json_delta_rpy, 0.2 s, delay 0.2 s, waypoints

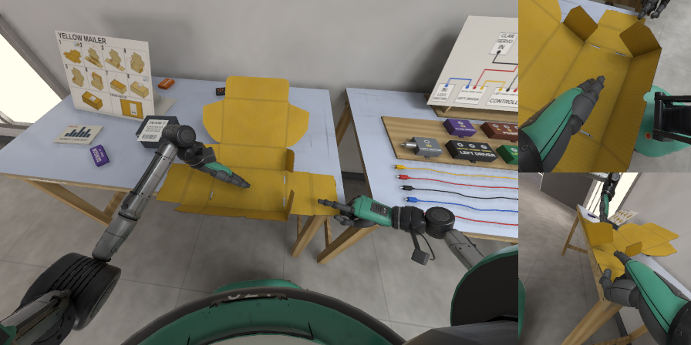R 307 -279 774, 12 38 -92, 58 72 37, 0, tips 33 78 95, 27 144 97, 5 40 64, -10 37 59, -22 37 54. L 385 80 826, -55 10 -83, -50 76 43, 27, tips 55 -104 74, 27 -144 97, 7 -148 107, -23 -144 98, -40 -123 85. Base. Head -5 50. Camera 107 -7 1337, 58 -6 -81, -9 -100 1

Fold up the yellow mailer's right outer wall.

{"right": {"position": {"x": 43.5, "y": -20.8, "z": 15.7}, "rotation": {"roll": -10.2, "pitch": 5.1, "yaw": -3.5}, "grip": 0.01, "thumb": {"thumb_x": 0.7, "thumb_y": 0.6, "thumb_z": 0.1}, "index": {"index_x": 0.4, "index_y": -0.7, "index_z": 0.6}, "middle": {"middle_x": 0.0, "middle_y": -0.8, "middle_z": 0.1}, "ring": {"ring_x": 0.0, "ring_y": -0.1, "ring_z": -0.2}, "little": {"little_x": 0.3, "little_y": 0.1, "little_z": -0.1}}, "left": {"position": {"x": -3.0, "y": 2.6, "z": -3.8}, "rotation": {"roll": 2.0, "pitch": 2.4, "yaw": 0.2}, "grip": 0.27, "thumb": {"thumb_x": 0.7, "thumb_y": -0.5, "thumb_z": 0.1}, "middle": {"middle_x": -6.0, "middle_y": 3.0, "middle_z": 3.0}, "ring": {"ring_x": -0.8, "ring_y": 6.2, "ring_z": 6.2}, "little": {"little_x": 0.0, "little_y": 0.5, "little_z": 0.7}}, "base": {"forward": -0.2, "left": -0.2, "turn_left": 0.0}}
